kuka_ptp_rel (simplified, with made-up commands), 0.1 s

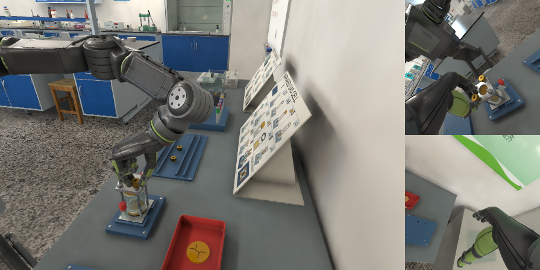R joints 117 37 -77 95 83 -98 56, 502 -150 422, 0 0 -100, 100 0 0, 96, tips 15 -12 123, 21 106 124, 4 106 125, -13 107 122, -28 104 102. L joints 91 32 -100 55 128 -112 -141, 485 242 135, -6 -14 -99, 96 27 -9, 10, tips 15 -34 124, 24 -60 126, 6 -58 125, -10 -43 56, -22 -42 51. Torso joints 451. Base. Camera 787 -55 467, -38 79 -48, 90 44 1

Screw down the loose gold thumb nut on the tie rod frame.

L: PTP_REL {A1 -0.07, A2 -0.34, A3 0.00, A4 -0.35, A5 -0.38, A6 -0.42, A7 -0.87}
L: GRIP(0.0)
L: SET_thumb({thumb_x 0.0, thumb_y 5.6, thumb_z 1.5})
L: SET_index({index_x 0.9, index_y -4.0, index_z 1.5})
L: SET_middle({middle_x 0.0, middle_y -2.5, middle_z 1.0})
